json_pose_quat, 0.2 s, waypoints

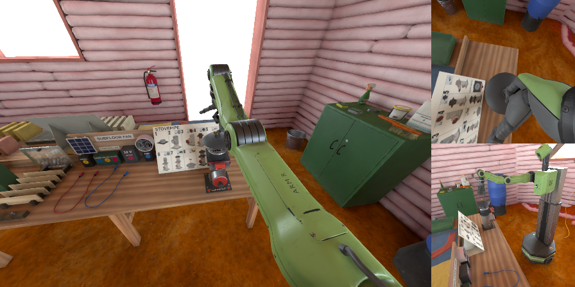R 733 -193 417, 45 48 -75, -38 -66 -65, 39, tips 15 -13 123, 20 42 63, 5 40 64, -12 103 122. Base. Head -18 36. Camera 134 -26 732, 77 -24 -59, -30 -95 0
{"arm": {"position": [0.733, -0.193, 0.417], "rotation": [0.315, -0.896, 0.270, -0.157], "gripper": 0.039, "thumb": [0.015, -0.013, 0.123], "index": [0.020, 0.042, 0.063], "middle": [0.005, 0.040, 0.064], "ring": [-0.012, 0.103, 0.122]}, "base": [0.000, 0.000, 0.000], "head": [-0.306, 0.628]}

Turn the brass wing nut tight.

{"arm": {"position": [0.720, -0.184, 0.422], "rotation": [0.315, -0.944, 0.044, -0.084], "gripper": 0.037, "thumb": [0.015, -0.012, 0.123], "index": [0.020, 0.041, 0.064]}, "head": [-0.317, 0.631]}
